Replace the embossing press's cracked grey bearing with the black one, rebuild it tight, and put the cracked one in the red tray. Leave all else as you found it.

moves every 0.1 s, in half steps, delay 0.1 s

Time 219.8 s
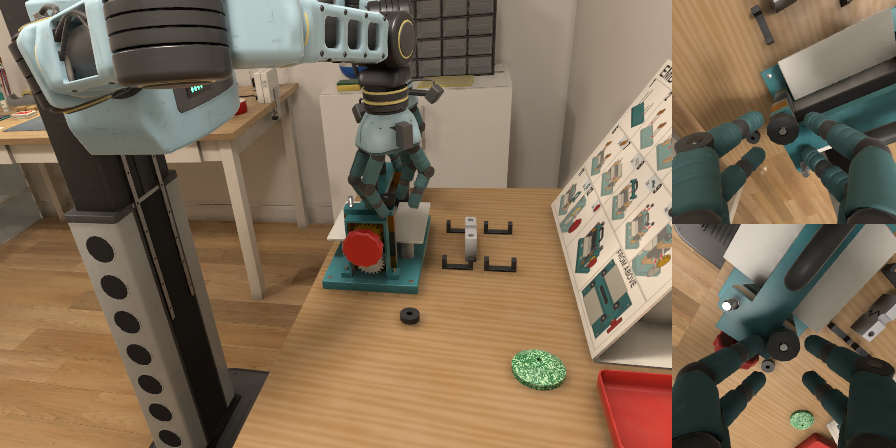C526 R512575419500600500583500556033t519476631i519525631m481524631r481475631e464505361 L517575465500600500449500414032t518524631i519475631m481475631r481525631e511523541

Rt500505500i500495500r500504500 Lt500495500i500506500m500504500r500496500
Rt500503500i500496500m500496500r500504500 Lm500504500r500496500
R496500499500518500500t500506498i500491497m500491497r500509497 L499500502500518500500t500493498i500510497m500510497r500490497
R491500495500558500500t500513495i500480492m500480492r500519493 L502500507500558500500t500484493i500524489m500523490r500477490
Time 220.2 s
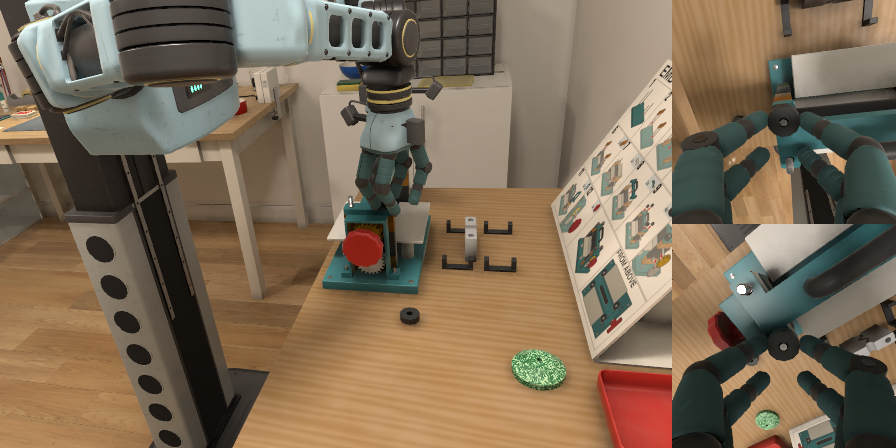C526 R512575419500600500574500567024t519480631i519520631m481518631r481481630e464505361 L516575465500600500461500408023t518519631i519480631m481481630r481519630e511523541

R483500493500600500500i500482492m500483493 L506500513500598500500t500479490i500532483m500529485r500471485
R479498493501630498500t500513495i500482493 L512498514498630499500t500484493i500527487m500518491r500482491
R476498496500646500500t500513496m500495498r500505498e490490493 L517498514498646499500t500486496i500523491m500507498r500493498
R475498500500654500500t500512496i500483494m500497499r500503499e491484495 L520498511500654500500t500489497i500519493m500503500r500497500
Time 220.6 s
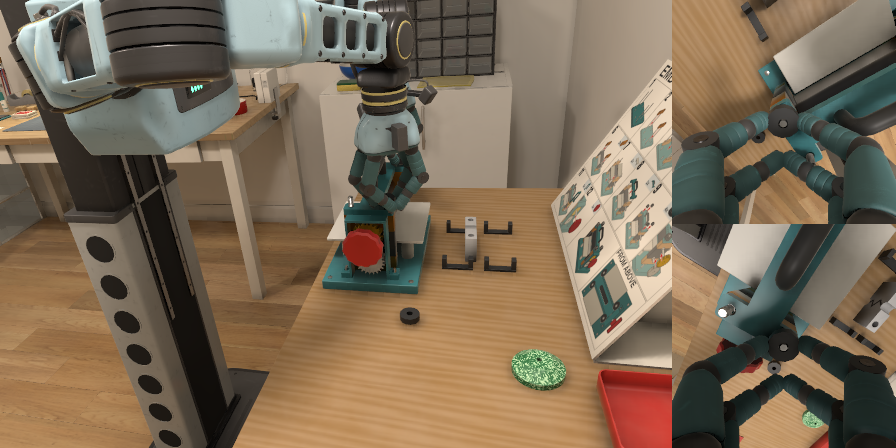C526 R510575418500600500599500511021t519481630i519518630m481506626r481493626e462504360 L518575467500600500415500447020t518517630i519481631m481494625r481506625e510523543

R475498507500658500500t500511497i500484495m500498500r500502500 L521498507500658500500t501491498i500516495m500500501r500500501
R475498511500660500500t500509498i500487496m500500501r500500501 L523498501500660500500t501493498i500512496m500498501r500502501
R479498514500660500500t500507498i500489496m500502501r500498501 L523498495500660500500t500495499i500509497m500495502r500505502
R484498518500660500500t500505499i500491497m500504502r500496502e505488510 L520498490499660497500t500496499i500507498m500494502r500506502e502488486
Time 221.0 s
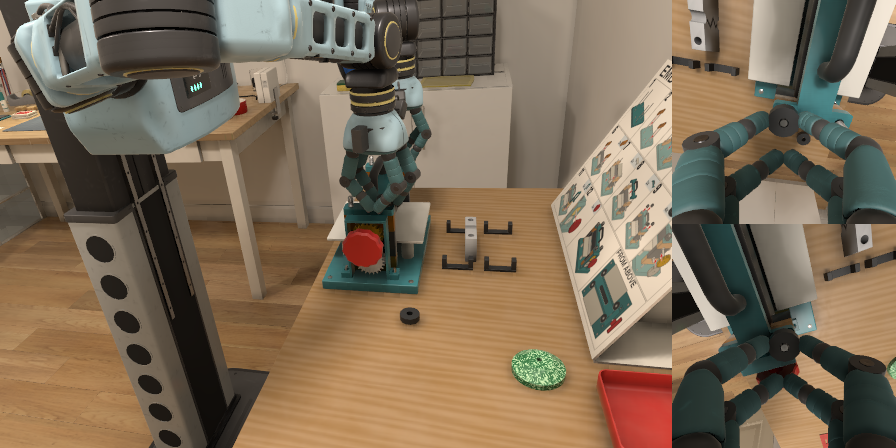C526 R506575419500600500573500431022t519481631i519519631m481507627r481492627e462502360 L522575468500600500405500531021t519518631i519481631m481492627r481508627e511522543

R487498521500654500500t500504499i500493498m500506502r500494502e508484513 L517498487499654497500t500497499i500506498m500493502r500507502
R491498520500646500500t500503499i500495498m500507502r500493502 L514498483499644497500t500497499i500504499m500494502r500506502
R495498517500616500500t500502499i500497499m500502500r500498500 L509498486500614500500t500498500i500502500m500499501r500501501
R496500511500572500500t500501500i500499500m500496499r500504499 L503498490500570500500t500499500i500501500m500503499r500497499
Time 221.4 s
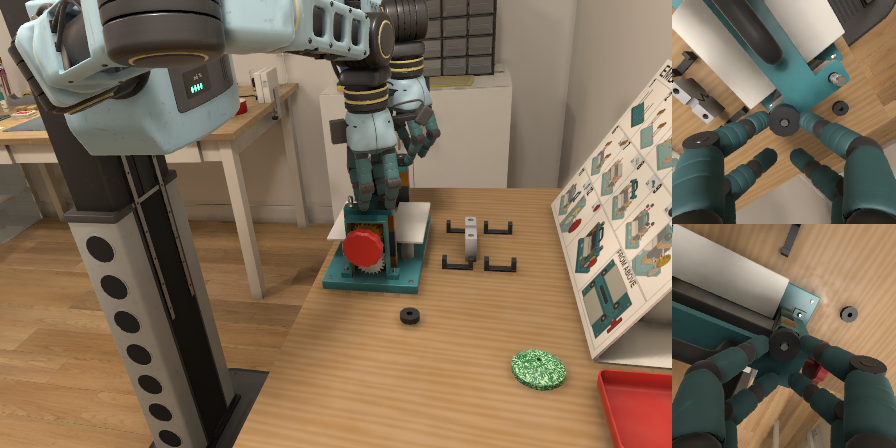C526 R505575422500600499501499400023t519481631i519520631m481513629r481486629e463500362 L524575465500600500456500590022t519519631i519481631m481485629r481514629e511520541

Rt500498500i500502500m500497499r500503499 Lt500502500i500498500m500502499r500498499
Rt500496500i500504500m500501499r500499499 L499500497501512498500t500504500i500496500m500499499r500501499
R503498499501482498500t500494500i500506500m500509501r500491501 L497500503501484498500t500506500i500493500m500492501r500508501
R513498494500444500500m500512502r500489502 L493500508500444500500i500496500m500490502r500510502
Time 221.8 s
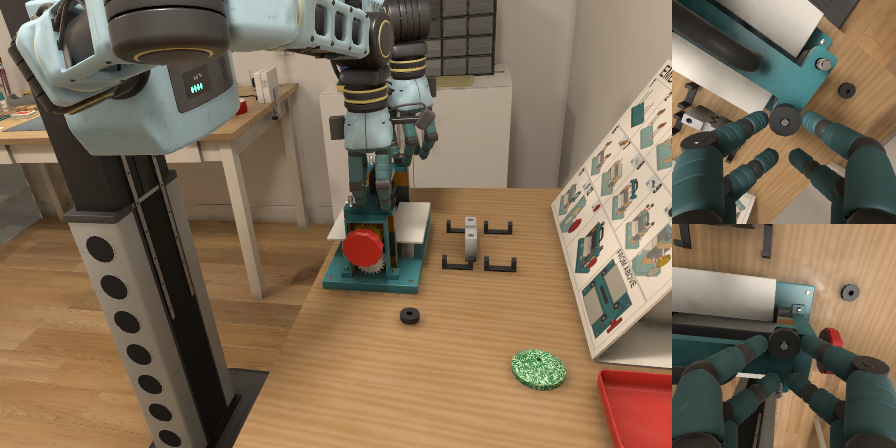C526 R505575423500600499488499401030t519477631i519523631m481512628r481487628e463500362 L525575465500600500468500595030t519523632i519477631m481486629r481514629e512520540

R518498491500402500500t500498500i500502500m500511503r500490503 L489500513500402500500t500502500m500491502r500510502
R514500490500370500500m500508502r500493502e503512499 L484500516500370500500m500494502
R508500488500352500500m500505501r500495501e499512496 L481498513500352500500m500496501r500504501
R501500484500344500500m500503501e494508492 L477498505500346500500
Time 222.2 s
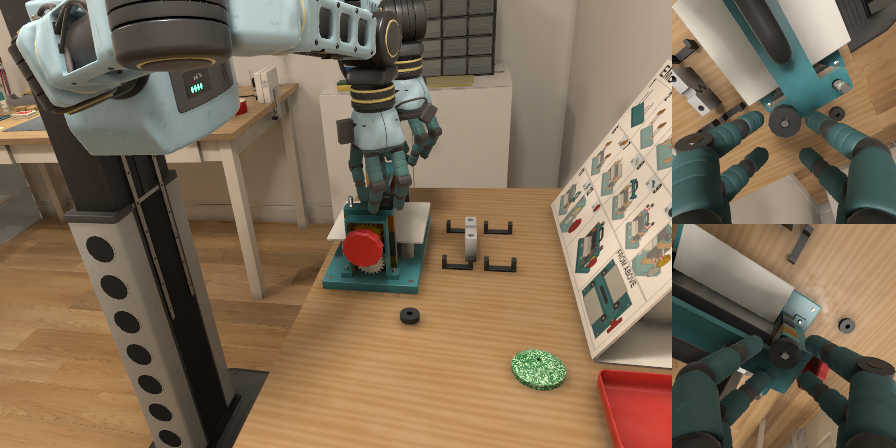C526 R507575421500600500548500412035t519475631i519526631m481523630r481477631e463502362 L523575467500600500419500559034t519525632i519475631m481477631r481523631e511521542

R502498480500342500500e491510489 L478498497500342500500m500498500
R507498479500342500500e494510492 L480500489500342500500r500501500
R514500483500342500500m500501500e499514496 L483500486500342500500
R519500493500340500500e506512502 L487500488500342500500
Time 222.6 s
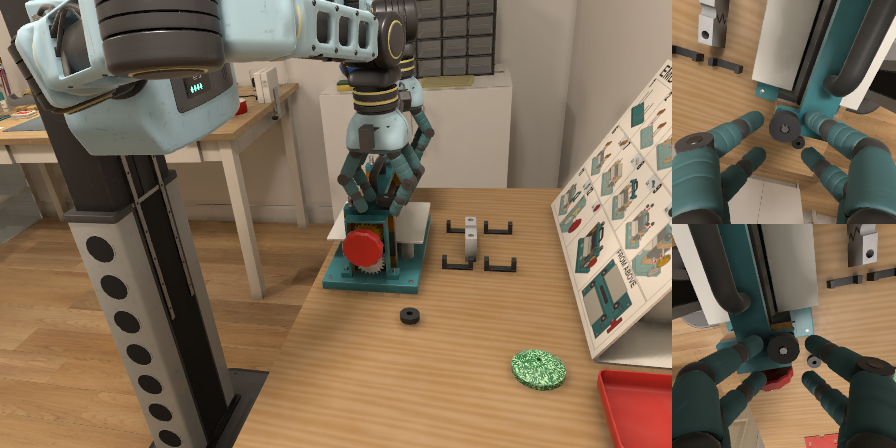C526 R509575418500600500598500480035t519475631i519526631m481524631r481475631e462503360 L520575466500600500403500476034t519525632i519475631m481475631r481524631e511521542

R519500500500346500500e510512507 L483500493500346500500
R517500505500356500500e515510513 L477498499498356499500
R512498508500384500500t500505500i500495500m500495500r500504500 L476498503498386499500t500494499i500506499m500505500r500496500
R506498506500426500500 L480498502498428499500
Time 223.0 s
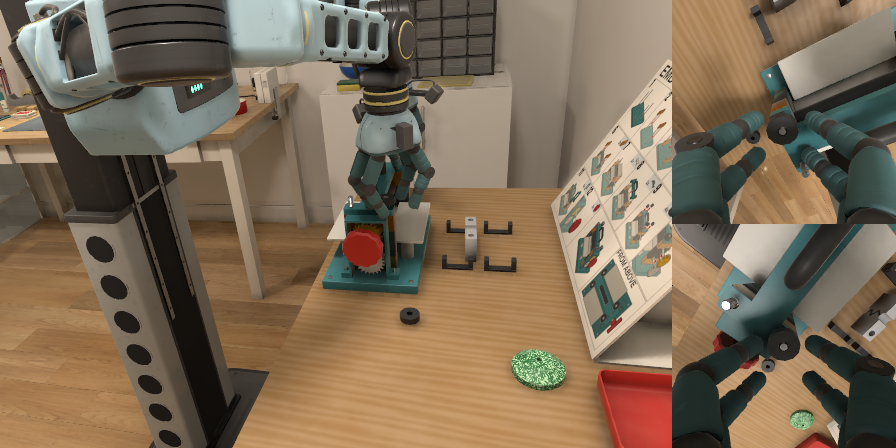C526 R512575418500600500583500556033t519476631i519525631m481524631r481476631e464505361 L517575465501600500449500414032t519524631i519476631m481476631r481524631e511522541

Rt500505500i500495500r500504500 Lt500494500i500505500r500496500
R499500502t500501500i500498500m500499500r500501500 Lt500499500i500501500m500501500r500499500
R496500499500520500500t500507498i500489497m500489497r500510497 L499500502500518500500t500493498i500511497m500511497r500489497
R491500495500560500500t500515494i500477491m500478491r500522491 L504500508500558500500t500485493i500524489m500524490r500476490
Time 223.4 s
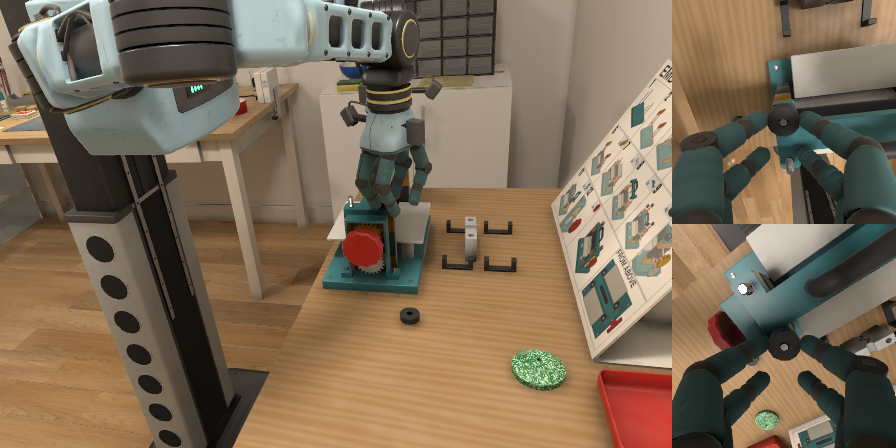C526 R512575419500600500574500567024t519480631i519520631m481519631r481480630e464505361 L516575465501600500461500408023t519519631i519480631m481481631r481520631e511523542

R485498493500600500500t500521491i500470485m500470485r500530486 L508500513500598500500t500481491i500531484m500529485r500471485
R479498493501630498500t500518493i500474488m500480490r500520491 L512498514500630500500t500485494i500526488m500518491r500482491
R476498496501646498500t500515495i500478491m500492497r500508497e491488495 L517498514500646500500t500486495i500523491m500507497r500493497
R475498500500656500500t500512496i500483493m500497499r500503499e491484495 L520498511500654500500t500489497i500519493m500504499r500496499
